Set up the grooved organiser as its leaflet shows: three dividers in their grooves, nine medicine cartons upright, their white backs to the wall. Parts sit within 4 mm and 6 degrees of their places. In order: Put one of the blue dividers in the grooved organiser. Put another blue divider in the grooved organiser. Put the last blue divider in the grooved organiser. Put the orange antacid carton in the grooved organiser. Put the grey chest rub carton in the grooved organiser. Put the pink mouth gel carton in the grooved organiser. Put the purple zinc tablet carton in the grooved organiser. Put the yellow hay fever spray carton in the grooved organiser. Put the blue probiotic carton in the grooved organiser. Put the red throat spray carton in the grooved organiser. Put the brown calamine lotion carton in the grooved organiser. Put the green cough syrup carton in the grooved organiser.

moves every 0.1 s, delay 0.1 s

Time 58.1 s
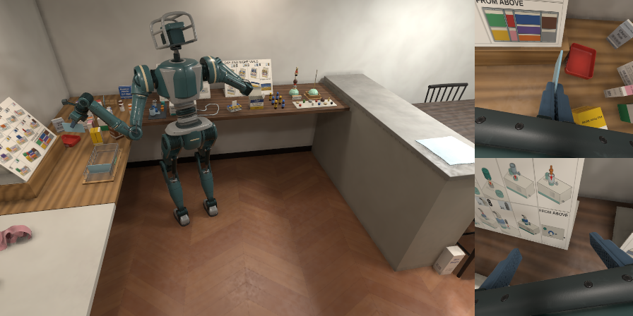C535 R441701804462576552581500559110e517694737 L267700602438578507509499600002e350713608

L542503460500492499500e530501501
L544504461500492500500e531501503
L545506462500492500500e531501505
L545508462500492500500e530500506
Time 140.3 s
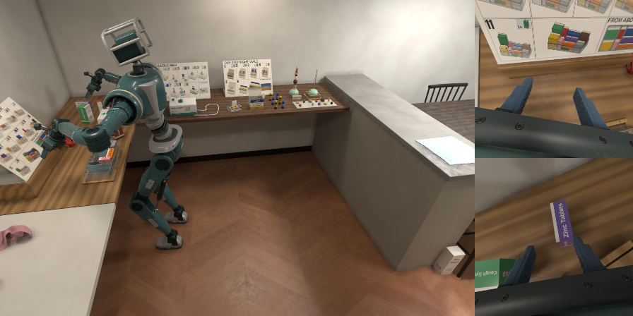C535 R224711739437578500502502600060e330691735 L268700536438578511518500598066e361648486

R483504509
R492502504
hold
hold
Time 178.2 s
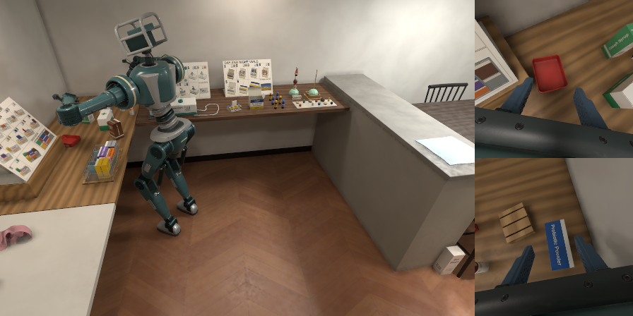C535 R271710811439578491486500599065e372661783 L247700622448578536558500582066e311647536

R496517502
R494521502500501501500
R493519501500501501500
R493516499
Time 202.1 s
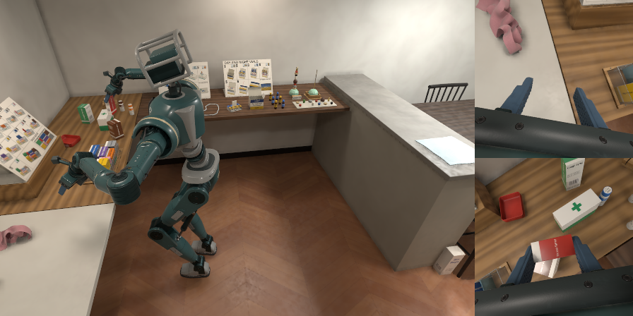C535 R299685662444582512521500598056e401647678 L321700472439578517527500596066e411648415

B495536481
B495534481
B494532482
B495530484
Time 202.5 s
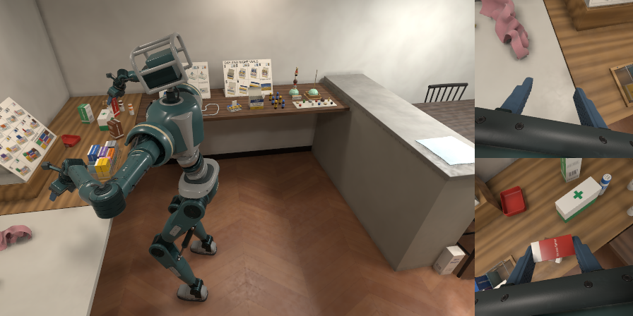C535 R306685655445582516527500596056e409647664 L317700463440578520532500595066e404648401

B495528485
B496526486
B496523487
B497520489
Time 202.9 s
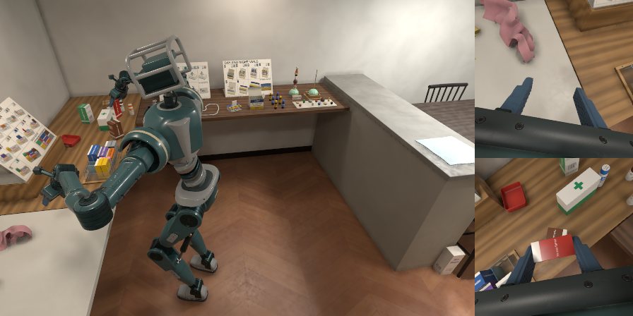C535 R311685648445582518531500595056e415647653 L315700457441578523536500593066e398648390

B497517491
B497515492
B498512493
B499509495
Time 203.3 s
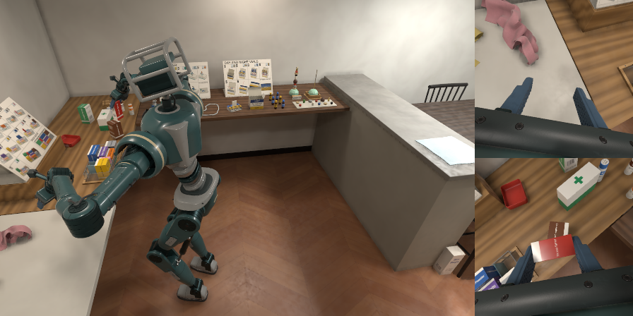C535 R315685644446582519534500594056e418647646 L313700453442578524539500592066e394648384

B499505497
hold
hold
hold
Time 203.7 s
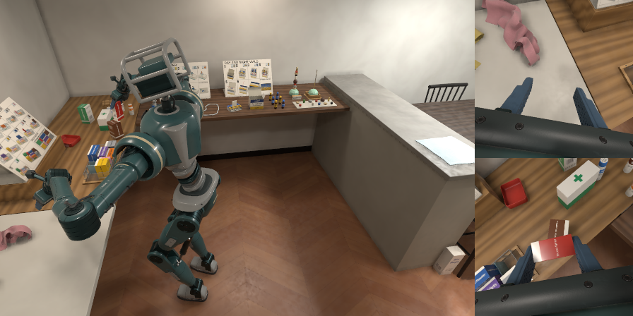C535 R316685644446582520534500594056e419647644 L312700452442578525539500592066e392648381

hold
hold
hold
R499500494500502500500
R498501485500504500500
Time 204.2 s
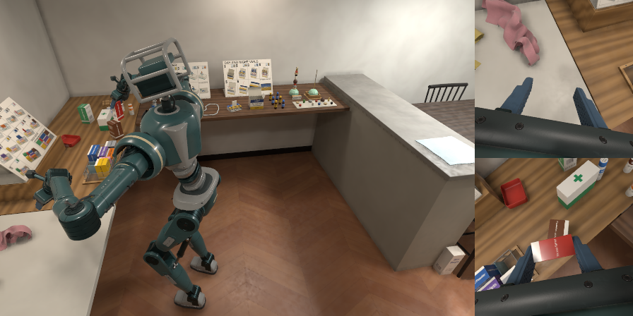C535 R316685644446582520535500594056e419647644 L312700452442578525539500592066e392648381

R496502472500507500500
R494503461500511500500
R494504453500515500500
R493504450500517500500
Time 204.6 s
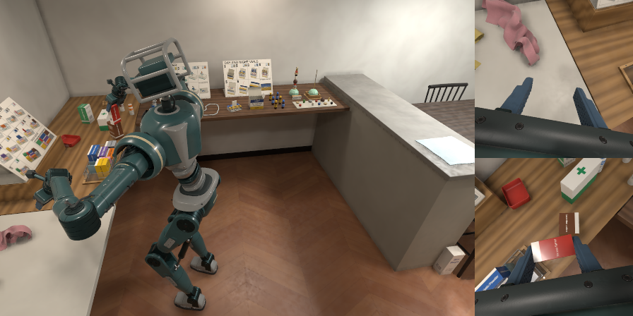C535 R314686631449582527546500589056e414647642 L312700452442578525539500592066e392648381

R494504451500518500500e460494481
R494504452499518500500
R494504453499518500500
R495504454499518500500
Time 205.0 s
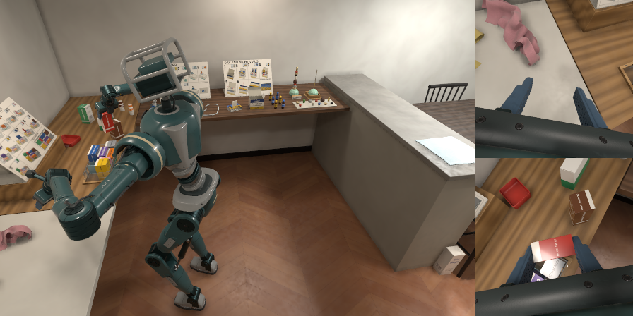C535 R311688610457582539567500574056e397645634 L312700452442578525539500592066e392647381

R495504454500518500500
R495504454500518500500
R495504452500519500500
R495504451499518500500e466494453
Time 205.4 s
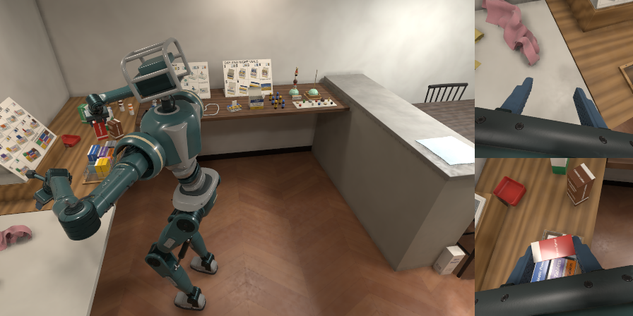C535 R309690591469582549585500553056e380646620 L312700452442578525539500592066e392647381

R495504449499518500500e470484448
R495504449500517500500e474479443
R496504450500515500500e480480443
R496503455500513500500e486486447
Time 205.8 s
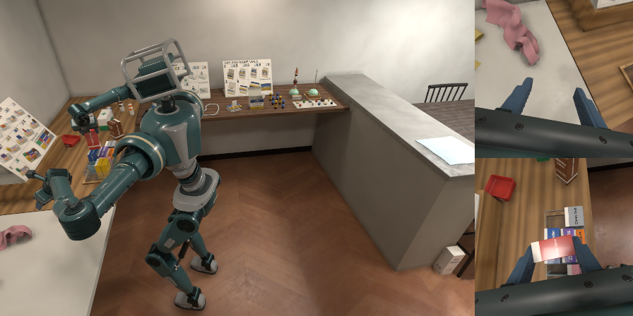C535 R306692567484582556596500527056e365639592 L312700452442578525539500592066e392648381

R496502467499509500500e491492459
R497502479499505500500e496493473
R499501491
R500499497500501501500
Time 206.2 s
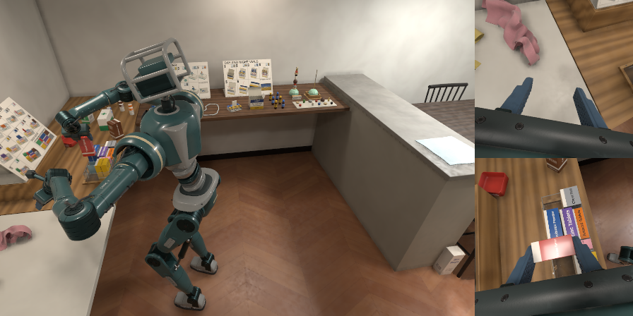C535 R305692557490582556598500518056e362636580 L312700452442578525539500592066e392648381

R500500500
hold
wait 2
R501500504500501499500
R501500508501501498500
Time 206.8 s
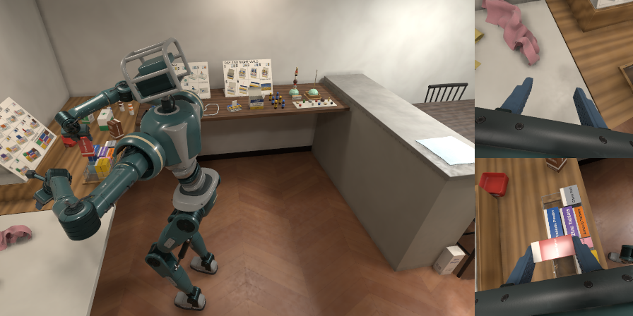C535 R305692557489582556598501517056e362636579 L312700452442578525539500592066e392648381

R500501507
R500502502
R500505500
R500511499
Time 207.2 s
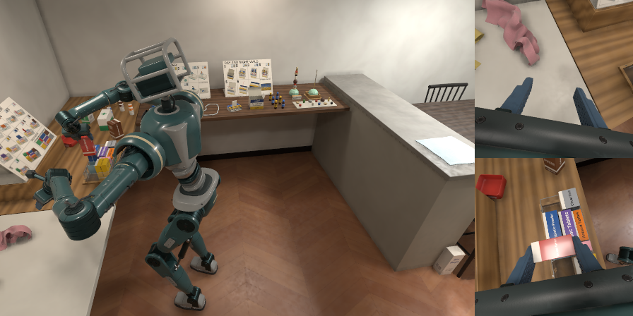C535 R305693559492582557599499516056e362636580 L312700452442578525539500592066e392648381

R500519500
R500525500
R501526500
R503522500
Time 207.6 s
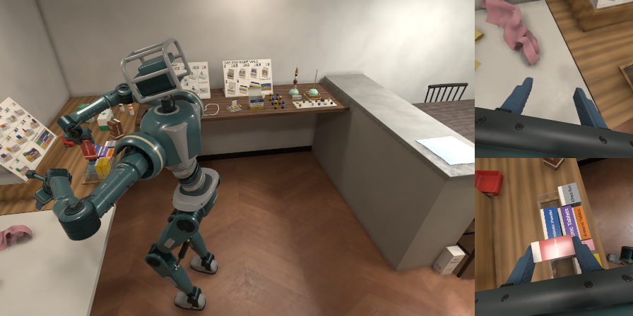C535 R305701559491582557599499517056e361641580 L312700452442578525539500592066e392648381

R503517500
R501513500
R500509500
R500506500
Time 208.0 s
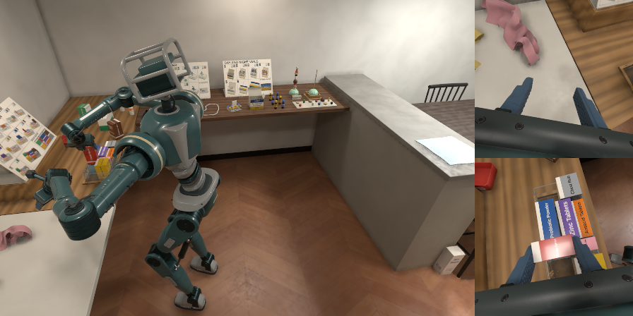C535 R306708559491582557599499517056e361644580 L312700452442578525539500592066e392648381

R500503500
hold
hold
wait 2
R500506500500501500500
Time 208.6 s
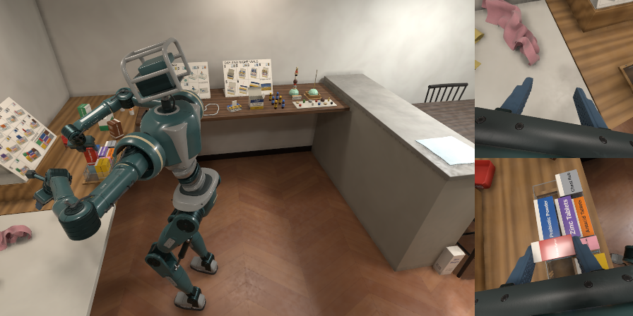C535 R306710559491582557599499517056e361645580 L312700452442578525539500592066e392648381

R501513500499501500500
R500519500
R499521500
R499519500
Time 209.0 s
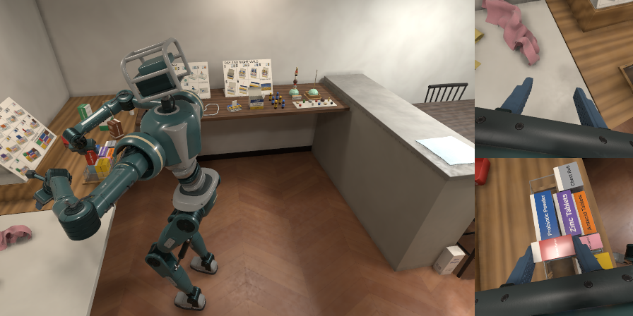C535 R306715559492582557599499516056e361648580 L312700452442578525539500592066e392648381

R500515500
R500510500
R500506500
hold
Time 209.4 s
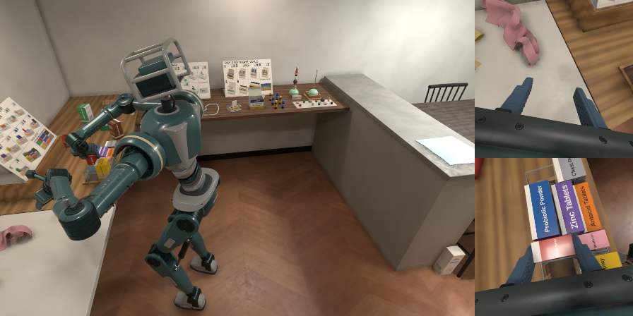C535 R306721559492582557599499516056e360652578 L312700452442578525539500592066e392648381

hold
R500500500
hold
hold
hold
R500500499
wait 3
R500500500500500500524
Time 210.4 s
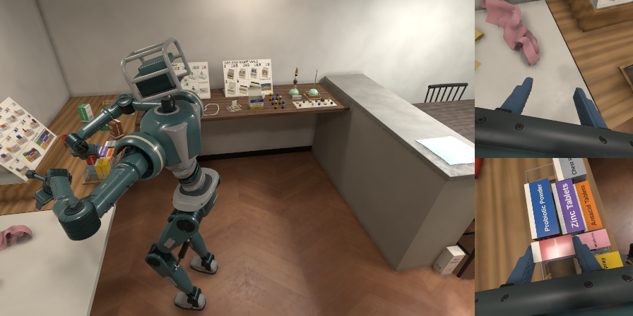C535 R306722559492582557599499516056e360652578 L312700452442578525539500592066e392648381

hold
hold
hold
hold
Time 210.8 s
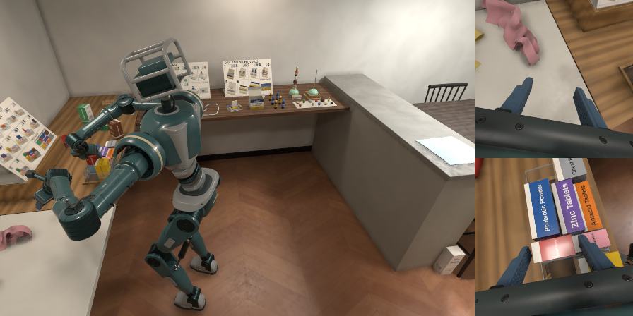C535 R306722559492582557599499516080e360652578 L312700452442578525539500592066e392648381

hold
R500499500
R500496500
R500489500
R500481501
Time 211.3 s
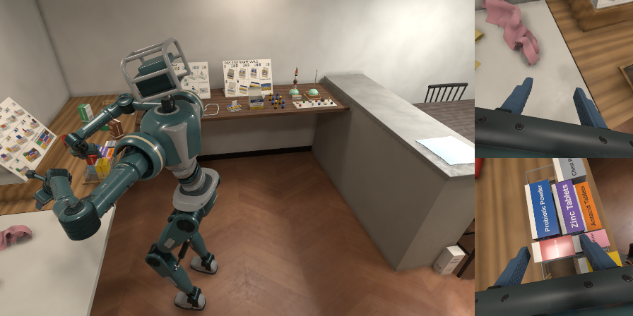C535 R306721559492582557599499516080e360652578 L312700452442578525539500592066e392648381

R500478510500499500500
R500480525500497500500
R499486540500494500500
R499493549500491500500
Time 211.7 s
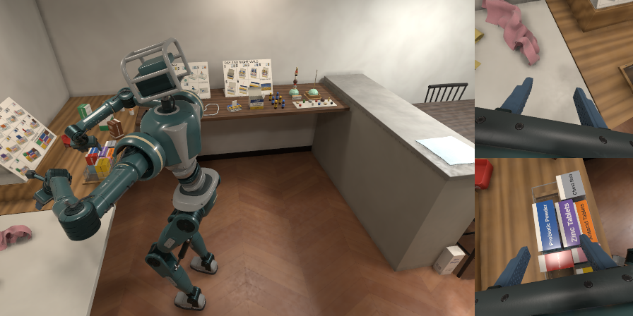C535 R306712566490582556598499519080e362646584 L312700452442578525539500592066e392648381

R499498553500489500500
R498499554500487500500
R498499554500486500500e521492541
R498499554501486500500e525490539
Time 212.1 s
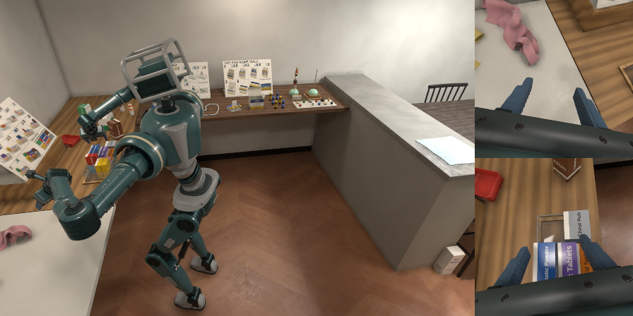C535 R305711588480582553593499536080e369642603 L312700452442578525539500592066e392648381

R498500553501486500500
R498500553500485500500
R498500554500485500500
R498499554500486500500
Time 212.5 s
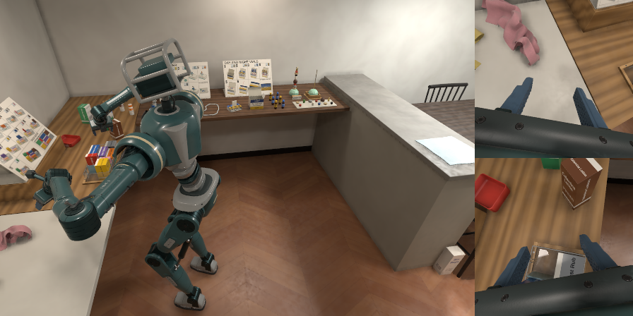C535 R305711610470582548584499555080e380640619 L312700452442578525539500592066e392648381

R498500553500486500500
R499500553500487500500
R499500553501488500500e526502519
R499500550500489500500e520502514
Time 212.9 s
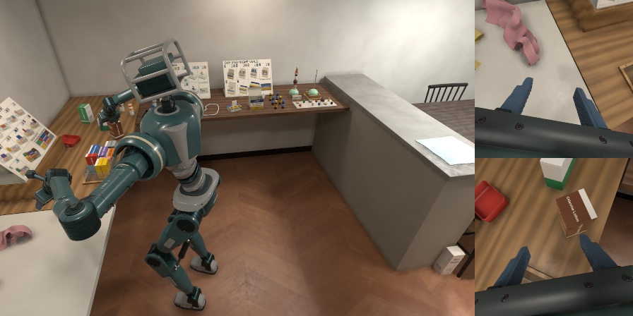C535 R304711633461582541571499570080e392641630 L312700452442578525539500592066e392648381

R499499540500491501500
R500500528500494501500
R499500515
R499500506
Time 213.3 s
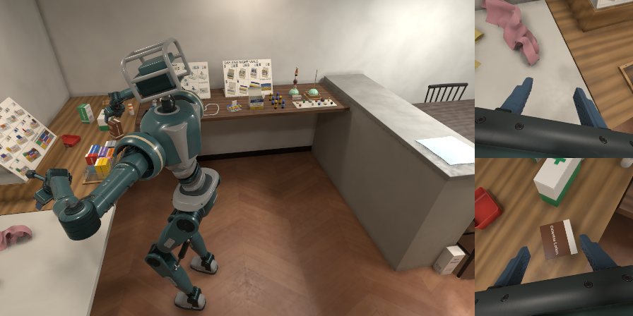C535 R304711648456582536563500578080e399642635 L312700452442578525539500592066e392648381

hold
hold
R500507501500499500500
R499516503
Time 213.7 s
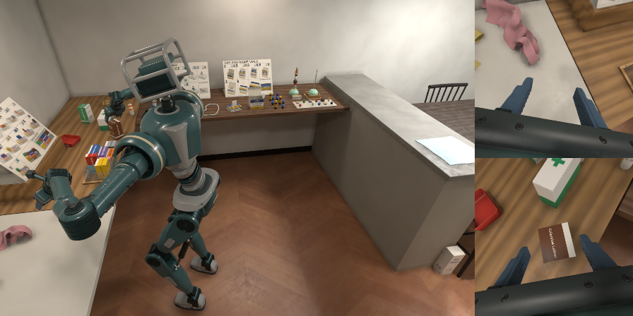C535 R304711649456582536563500578080e399643635 L312700452442578525539500592066e392648381

R496522505500499500500
R494522505
R495518504
R496511503
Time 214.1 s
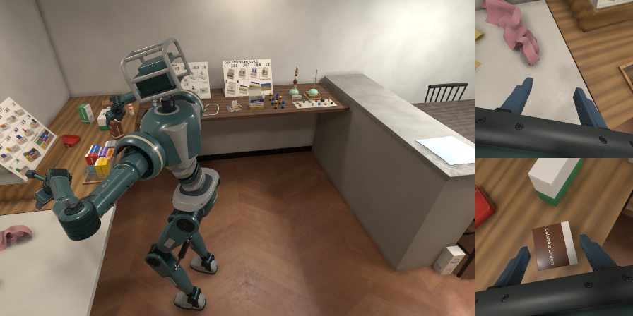C535 R302720651455582536562499579080e397647634 L312700452442578525539500592066e392648381

R498505501
hold
hold
hold
R500500501500500500460
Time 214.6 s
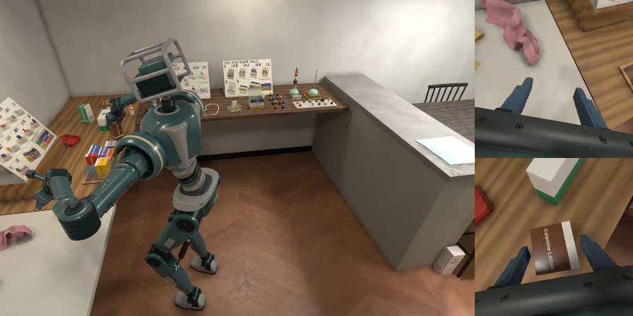C535 R301722651455582536562500579080e396649634 L312700452442578525539500592066e392648381

R500500501500500500460
R500500500500500500460
R500500500500500500460
R500500500500500500460
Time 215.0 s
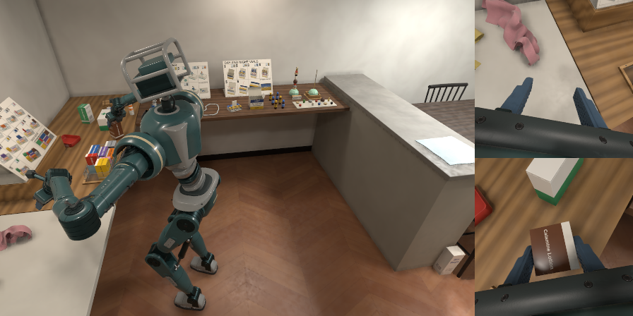C535 R301722651455582536562499579058e396649634 L312700452442578525539500592066e392648381

R500500500500500500490
R500500500500500500490
R500500500500500500490
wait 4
R500497500
R500493500
R500485500
R500478499500498500500
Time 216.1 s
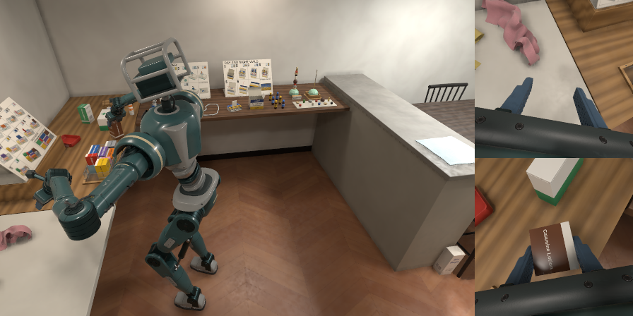C535 R301721651455582536562500579057e396648634 L312700452442578525539500592066e392648381

R501468498500495500500e509483504
R501459496500491500500
R503453493500487500500
R505451489500484500500
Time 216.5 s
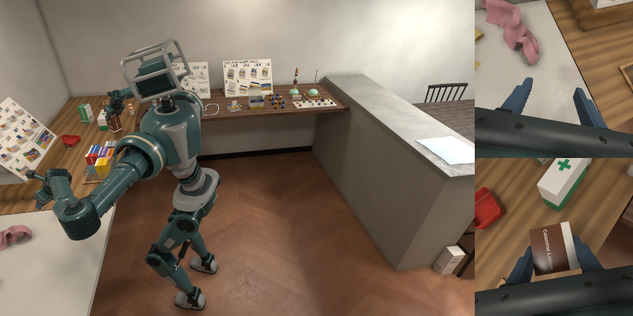C535 R302708651453582533556499583057e400642635 L312700452442578525539500592066e392648381

R509453483500483500500
R513457475500482500500
R519470466500482500500
R523483460500483500500
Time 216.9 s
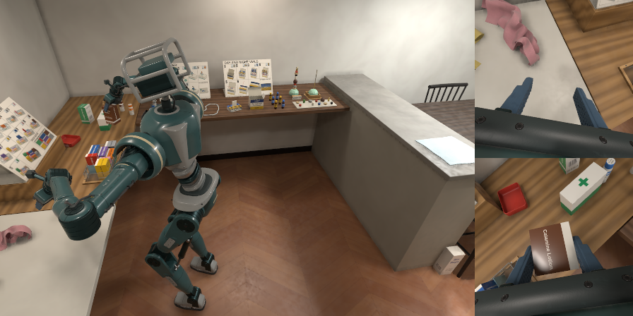C535 R306687642446582518531499595057e412636640 L312700452442578525539500592066e392648381

R524494458500484500500
R523499459500486499500e518499505
R518501469500491499500
R511501480499495500500
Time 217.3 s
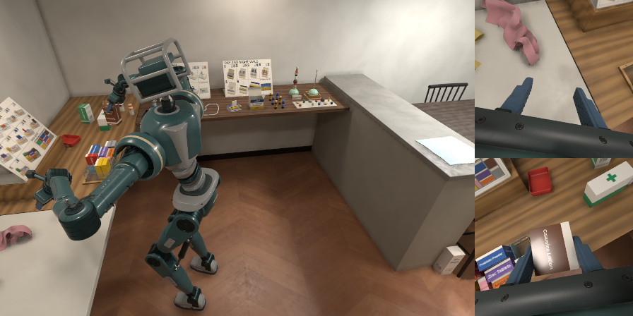C535 R316684625443582507510499600057e420636642 L312700452442578525539500592066e392648381

R505501491
R501500497500499500500
R500500500
hold
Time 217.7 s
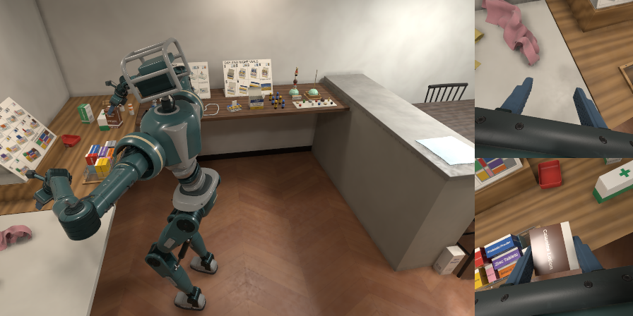C535 R318685621443582504507499600057e421636642 L312700452442578525539500592066e392648381

hold
R500500500 B502498502
B504494505
B507489508
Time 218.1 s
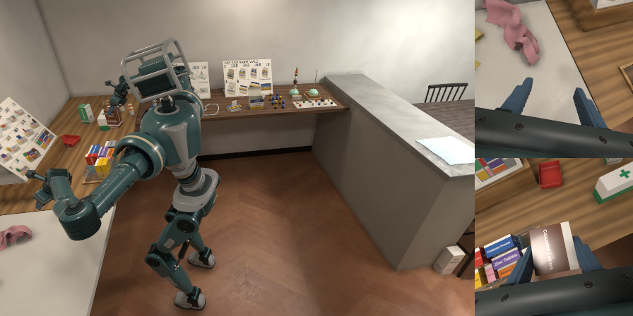C535 R317684621443582504506499600057e420636643 L312700452442578525539500592066e392648382

B510485511
B514482515
B517478518
B519474521
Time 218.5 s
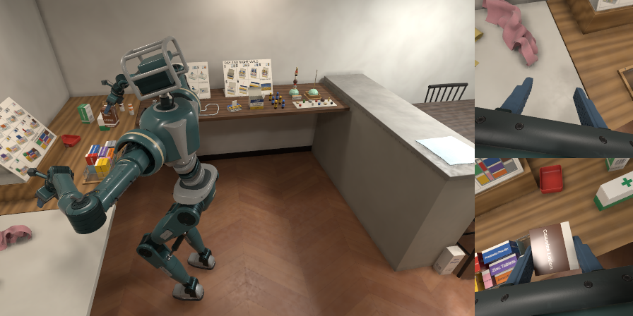C535 R310685624443582502503499600057e413636649 L311700455441578522536500593066e394648387

B521471523
B523469525
B525467527
B527465529
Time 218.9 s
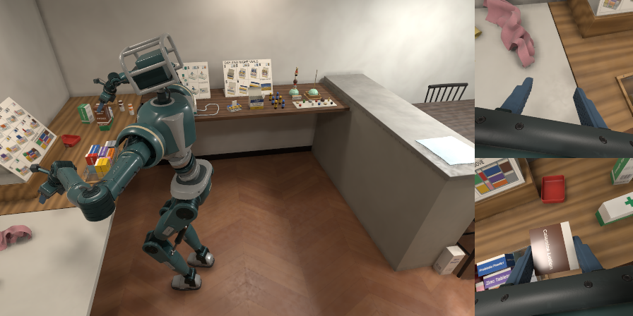C535 R297685630443582498496499600057e399636660 L309700461440578518529500596066e396648398

B528463531
B529462531
B529461531
B529461531
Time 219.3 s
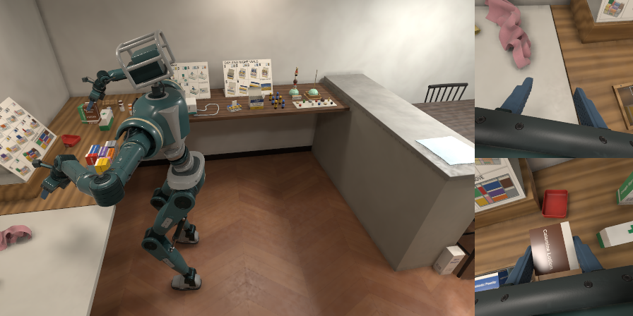C535 R279685635443582493487499599057e378636674 L306700468438578513520500598066e399648413

B528462531
B528463531
B527465529
B526466528
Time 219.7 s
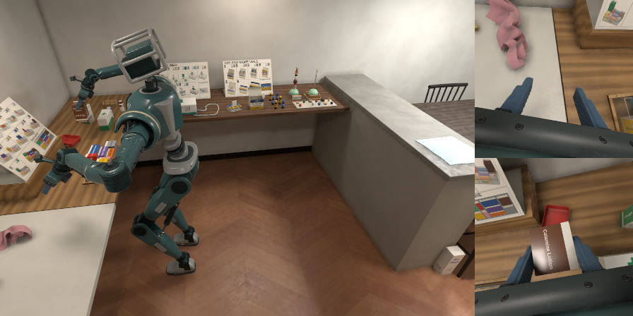C535 R258685639444582488477499597057e349636690 L302700476437578506510500599066e400648432

B524469526
B522471524
B519474521
B516477518
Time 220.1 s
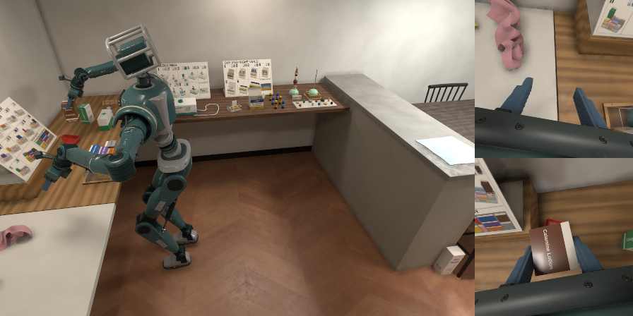C535 R244685640445582484471499596057e335636696 L299700480437578502504500600066e399648441

B514480516
B511484513
B508489509
B505493505
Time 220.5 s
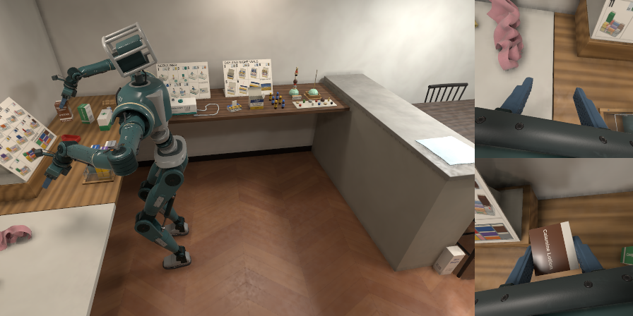C535 R235685641446582482467499594057e322636701 L297700483437578500499500600066e399648450

hold
hold
hold
hold
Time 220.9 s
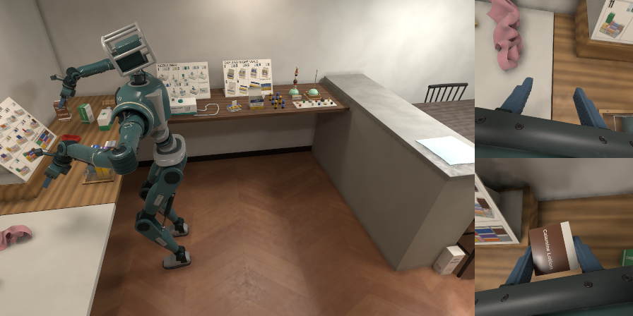C535 R234685641446582481466499594057e319636702 L297700484437578499499500600066e399648451

hold
hold
R506500496500497500500
R513501491500494500500
R522502485500489500500
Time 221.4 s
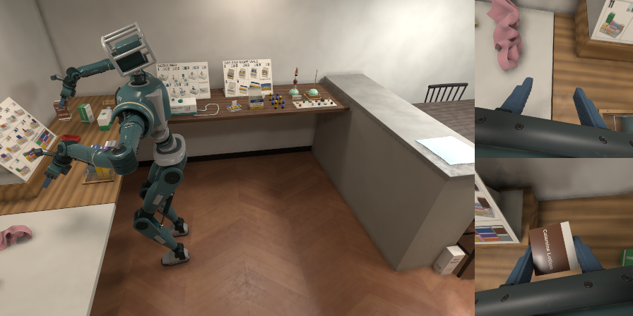C535 R235685640446582481465499594057e320636702 L297700484437578499499500600066e399648451

R529504480500484500500
R532505477500481500500
R532504477500480500500
R531504478500480499500
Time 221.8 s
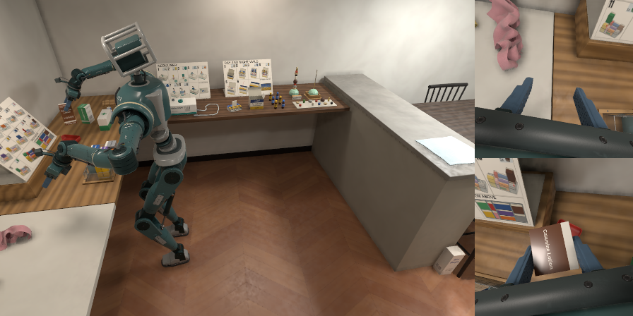C535 R246686633451582470446499584057e323639705 L297700484437578499499500600066e399648451

R530504480500480499500
R530504481500480500500
R529503481500480500500
R529503481500480499500
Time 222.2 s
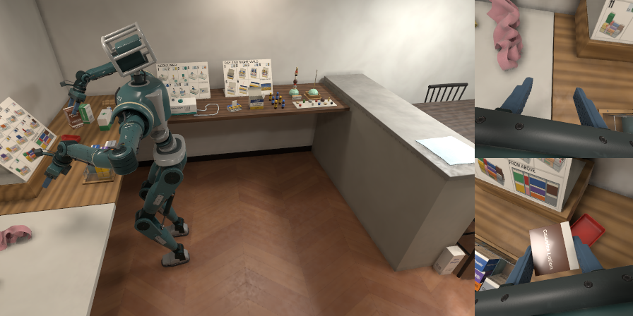C535 R259688624462582457424499565057e326641707 L297700484437578499499500600066e399648451

R528504481500480499500e499498499
R529504481500480500500
R529503482500481500500
R530503482500480500500
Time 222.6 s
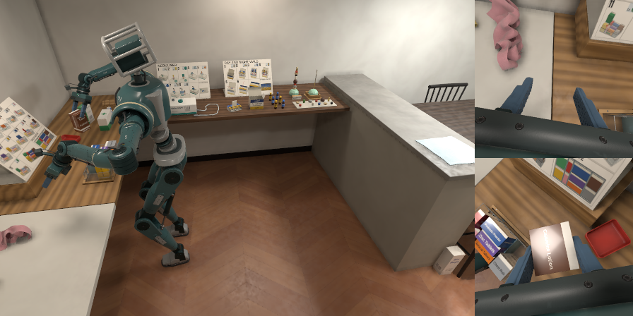C535 R271690616477582448409499540057e325640706 L297700484437578499499500600066e399648451

R531504481500480500500
R532504480500480499500
R532504480500480499500
R533504480500481500500
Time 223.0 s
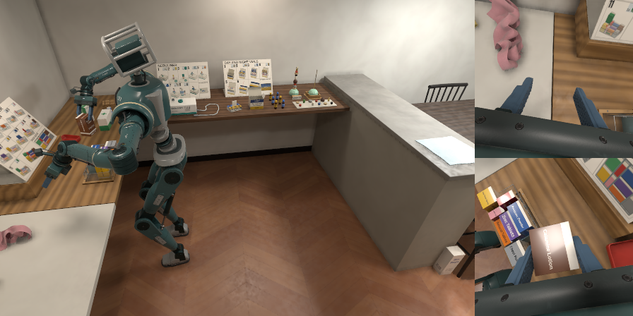C535 R284691608493583444401500513057e323641705 L297700484437578499499500600066e399648451

R533505481500483500500
R527503484500487500500e489495490
R518502489500491500500
R509500495
